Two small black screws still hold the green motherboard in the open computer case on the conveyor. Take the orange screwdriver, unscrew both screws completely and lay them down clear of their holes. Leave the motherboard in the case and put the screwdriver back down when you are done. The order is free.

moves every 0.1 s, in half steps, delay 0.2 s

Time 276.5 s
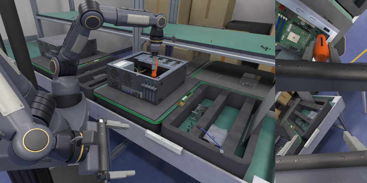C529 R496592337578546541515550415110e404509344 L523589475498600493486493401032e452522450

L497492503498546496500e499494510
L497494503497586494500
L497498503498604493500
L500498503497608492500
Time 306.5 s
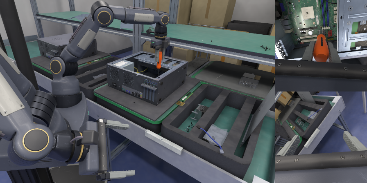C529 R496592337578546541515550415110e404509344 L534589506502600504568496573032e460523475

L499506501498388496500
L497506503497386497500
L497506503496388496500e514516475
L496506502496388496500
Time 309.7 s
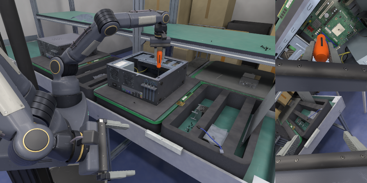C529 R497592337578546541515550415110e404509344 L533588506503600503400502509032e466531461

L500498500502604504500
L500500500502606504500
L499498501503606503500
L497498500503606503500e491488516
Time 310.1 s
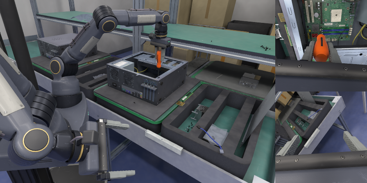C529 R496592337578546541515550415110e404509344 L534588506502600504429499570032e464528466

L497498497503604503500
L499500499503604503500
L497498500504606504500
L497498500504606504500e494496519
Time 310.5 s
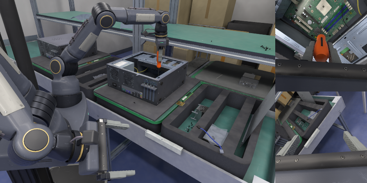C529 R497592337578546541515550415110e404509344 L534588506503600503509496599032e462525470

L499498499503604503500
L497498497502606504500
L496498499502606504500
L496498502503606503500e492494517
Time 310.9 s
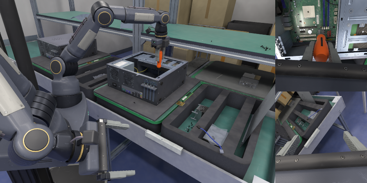C529 R496592337578546541515550415110e404509344 L534588505503600504577496564032e459523475

L496498502503604503500
L496498499503606503500
L497498500503600503500
L497498500501560501500
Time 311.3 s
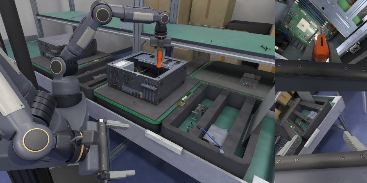C529 R497592337578546541515550415110e404509344 L533588505502600504599498490032e458522479

L497498500500520500500
hold
hold
L497498500500500500500
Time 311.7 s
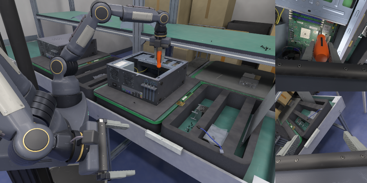C529 R496592337578546541515550415110e404509344 L533588505503600504589499454032e456521483

hold
L497502500
L499508501
L499508501499476499500
L499504501497432497500e507504480
L499504501497400497500
L500504500497390497500
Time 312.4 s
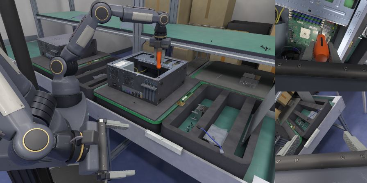C529 R496592337578546541515550415110e404509344 L533589506503600503592499460032e456521482

L500504500497388497500
L499504501497390497500
L499504501497386497500e513510471
L499504501497388497500
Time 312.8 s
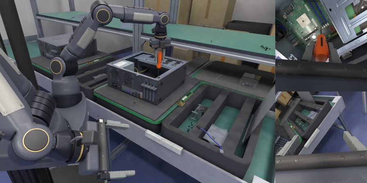C529 R496592337578546541515550415110e404509344 L533589506503600503594496535032e458522478

L499502501497388497500
L497502503497388497500e513512474
L496504502496390496500
L496504502497388497500
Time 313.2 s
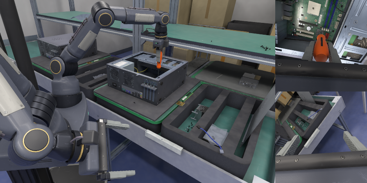C529 R497592337578546541515550415110e404509344 L534589506503600504536496593032e461524472

L496504502497388497500e514516475
L496504502496386496500
L496504502496388496500
L497504500497390497500e516518477
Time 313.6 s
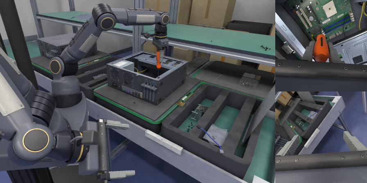C529 R496592337578546541515550415110e404509344 L533589506503600504456498590032e463526467

L497504500497386497500
L497504500497388497500
L494504500496386496500e513520477
L494504500496388496500
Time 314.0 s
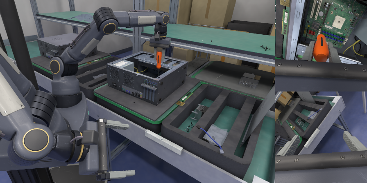C529 R497592337578546541515550415110e404509344 L533589506503600504404501529032e465529463

L496504499497388497500
L497504497497388497500
L496504499497390497500e515524481
L496504499496386496500
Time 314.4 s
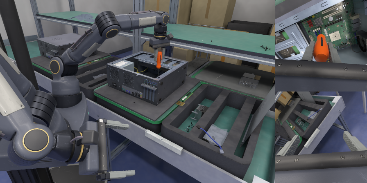C529 R496592337578546541515550415110e404509344 L533589506503600504415504448032e468533459

L499504499496388496500
L499504499497390497500e515524484
L499504499497412497500
L497504500499456499500
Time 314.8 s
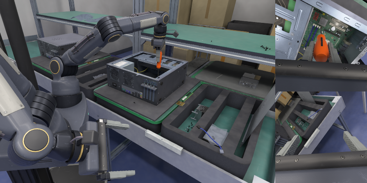C529 R496592337578546541515550415110e404509344 L533589506503600503480504402032e470537455

L497504500500486500500
hold
hold
hold
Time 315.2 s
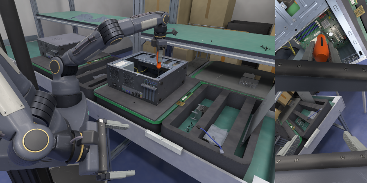C529 R496592337578546541515550415110e404509344 L533589506503600504520503402032e471539454

L499498501
L499492501500508500500
L499490501501546501500
L496494502503588503500
L496498502502606504500e491486513
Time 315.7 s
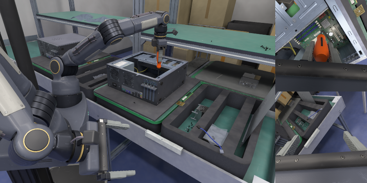C529 R497592337578547541515550415110e404509344 L533588506503600504514503401032e471539454

L497498503502610504500
L499498504503610503500
L499496504503612503500e489482515
L499498501503612503500
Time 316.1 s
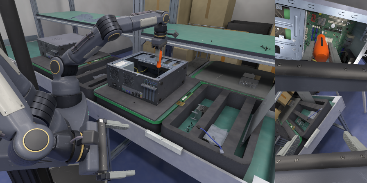C529 R497592337578547541515550415110e404509344 L533588506503600504440504420032e469535457

L499500501504610504500
L499498501503610506500
L500498503502612504500e493488520
L500498503503610503500
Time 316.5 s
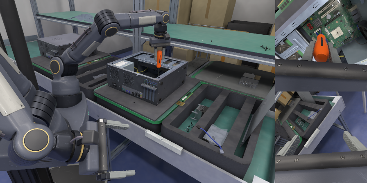C529 R497592337578546541515550415110e404509344 L533588506503600504401503490032e466531460

L500498500503608503500
L499498499503610503500
L499498499504610504500e491492519
L499498499504610504500
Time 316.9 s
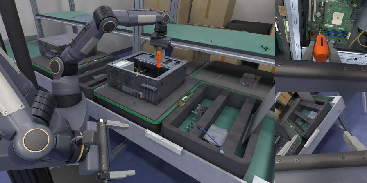C529 R496592337578546541515550415110e404509344 L533588506503600503425500566032e464528465

L499498499502610504500
L499496501502610504500e493490520
L497498500503610503500
L497498497503612503500
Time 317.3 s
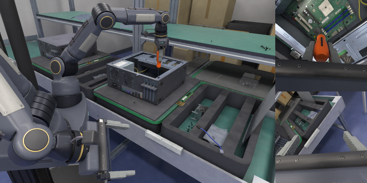C529 R496592337578546541515550415110e404510344 L533588506502600503498497600032e462525470

L497500497504610504500
L497498500504610504500e493496520
L497498500503610503500
L497498500503612503500
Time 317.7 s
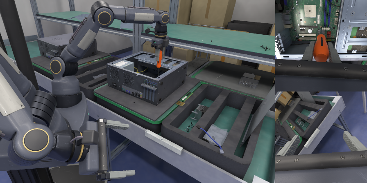C529 R496592337578546541515550415110e404509344 L533588505502600504572496569032e459523474

L496498502503612503500e493494520
L496498499502608504500
L496498499502602504500
L496498502501564501500
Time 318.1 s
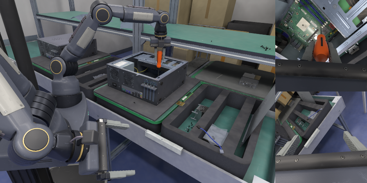C529 R496592337578546541515550415110e404509344 L533588505503600504600497493032e457522479

hold
hold
L499498499500500500500
L499500499
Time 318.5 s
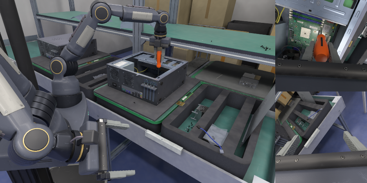C529 R496592337578546541515550415110e404509344 L533588505503600503590499456032e456521482

L499504501
L497510503500492500500
L499508501499454499500
L499504501498414496500
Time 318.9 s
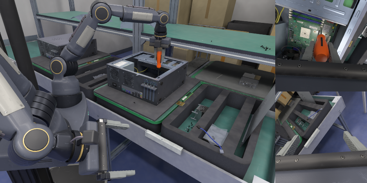C529 R496592337578546541515550415110e404509344 L533588505503600503590499455032e456521482

L500504500498394496500e513506471
L500504503497388497500
L500504503497388497500
L500504503497386497500
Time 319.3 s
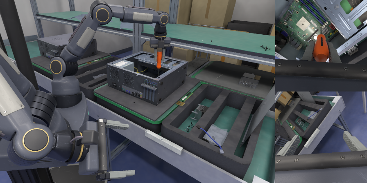C529 R496592337578546541515550415110e404509344 L533589505503600503600497507032e457522479

L499504501497386497500e514510470
L497504503497386497500
L497504503497386497500
L497504503497390497500
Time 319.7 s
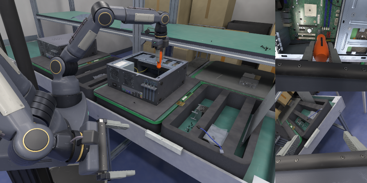C529 R497592337578546541515550415110e404509344 L534589506503600503553496585032e460524474

L497504503497388497500e514516472
L496504502497388497500
L496504502497386497500
L496504502497388497500
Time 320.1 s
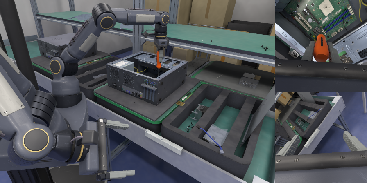C529 R496592337578546541515550415110e404509344 L534589506503600503474497597032e462526469

L496504502497390497500e514520475
L496504502496386496500
L494504500496386496500
L496504499497390497500e516520477
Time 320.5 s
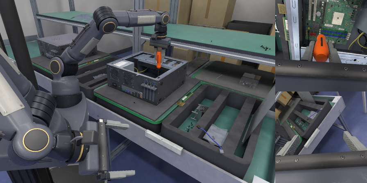C529 R496592337578546541515550415110e404509344 L533589507503600504411501546032e464528464

L496504499497386497500
L497504500496386496500
L497504500496388496500e515522481
L499504499496390496500
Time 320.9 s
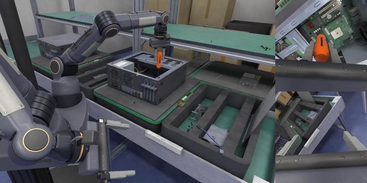C529 R497592337578546541515550415110e404509344 L533589506503600504406504465032e467532460

L497504497496388496500
L497504497497388494500
L499504499497388494500e515524484
L500504500497396497500
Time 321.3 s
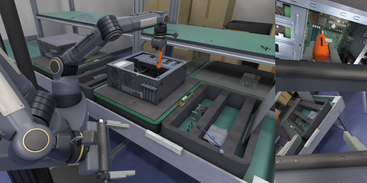C529 R496592337578546541515550415110e404509344 L532589506503600504462504407032e470536456

L500504500499436499500
L499504501499474499500
hold
hold
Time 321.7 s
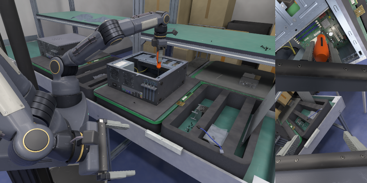C529 R497592337578547541515550415110e404509344 L533589506502600504519503402032e472540454

L497498500
L497492500500508500500
L497492500501546501500
L497494503501588501500e492486509
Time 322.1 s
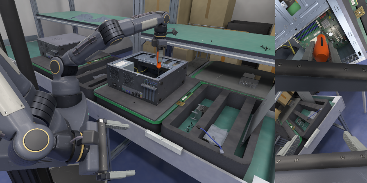C529 R497592337578546541515550415110e404509344 L533589506502600503522503402032e472540454

L497498503503606503500
L499498504503608503500
L499498501503610503500
L497498503503612503500e492484515
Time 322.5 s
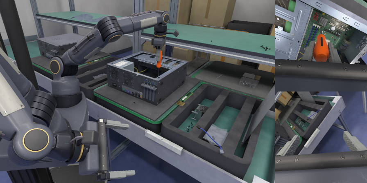C529 R496592337578546541515550415110e404509344 L533588506503600504459504409032e470537456

L497498503504610504500
L500498503504612504500
L499498501502610504500
L499498501502610504500e493488520
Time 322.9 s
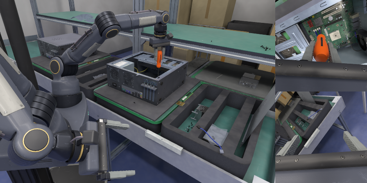C529 R497592337578546541515550415110e404509344 L533588506503600504405504469032e467532459

L501498501503612503500
L501498499503612503500
L500498500504612504500
L499498501504608504500e492490517
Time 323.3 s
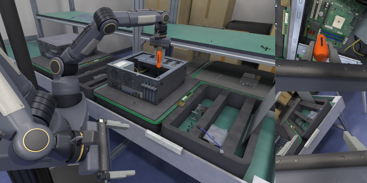C529 R496592337578546541515550415110e404509344 L533588506503600503408501539032e465529463

L497498500502610504500
L499498499502612504500
L499498499503612503500e491492519
L499498499503612503500
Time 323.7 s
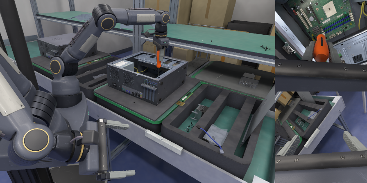C529 R497592337578546541515550415110e404509344 L533588506502600503477497597032e463526468

L497498497504612504500
L497498500504612504500
L496498499503612503500e493492520
L496498499503610503500
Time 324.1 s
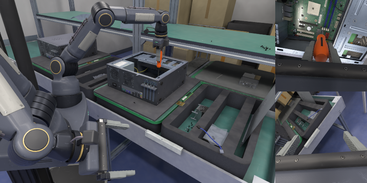C529 R496592337578546541515550415110e404510344 L534588506503600504548496588032e460524472

L496498499503610503500
L496498502503612503500
L496498502504610504500e495496520
L497498500504602504500
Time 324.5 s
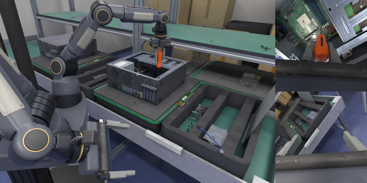C529 R496592337578546541515550415110e404510344 L533588505503600504597496523032e458522477

L499498499501564501500
hold
hold
L497498500500500500500
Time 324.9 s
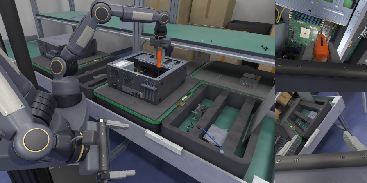C529 R497592337578546541515550415110e404509344 L533588505503600504590499456032e456521481

L497500500
L497504500
L494510500500492500500
L497508500499454499500
L499504501497412497500e512506478
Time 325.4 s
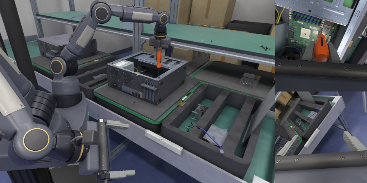C529 R496592337578546541515550415110e404509344 L533588505503600504589499455032e456521482

L499504501497392497500
L500504500497390497500
L499504501497386497500
L499504501496388496500e514510472
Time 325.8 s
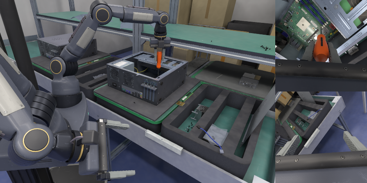C529 R497592337578546541515550415110e404509344 L533589505503600504599496516032e457522478

L497504503496388496500
L499504501497386497500
L499504501497386497500
L497504503497388497500e516514474
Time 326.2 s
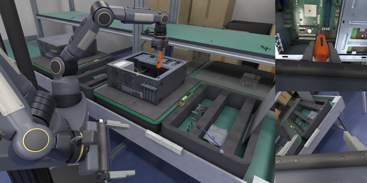C529 R496592337578546541515550415110e404509344 L533588506503600503563495577032e459523473

L496504504496388496500
L497504503497388497500
L496504502497386497500e516518474
L496504502497388497500
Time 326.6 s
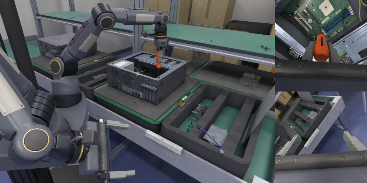C529 R496592337578546541515550415110e404509344 L533588506503600503475498597032e462525468

L496504502497390497500
L494504503497386497500e514520478
L494504500497386497500
L494504500497388497500
